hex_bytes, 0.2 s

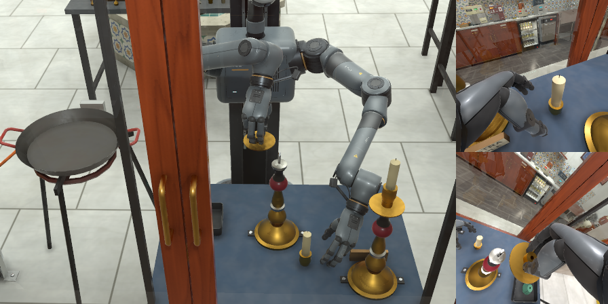R 64 940 1275, 1 100 -1, -36 0 -93, 20, tips 17 26 124, 25 62 125, 6 64 125, -14 43 56. L 253 1243 1129, -47 88 4, 9 0 100, 81, tips 17 2 124, 28 -96 125, 6 -96 125, -13 -40 67. Base. Camera 1314, -2 61 79, 100 3 0

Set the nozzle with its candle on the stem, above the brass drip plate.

8CA803803800800800F1980080080080080080080080080080080080086C8088AB8008008004578027A18017F6868800800869800800800800800800800
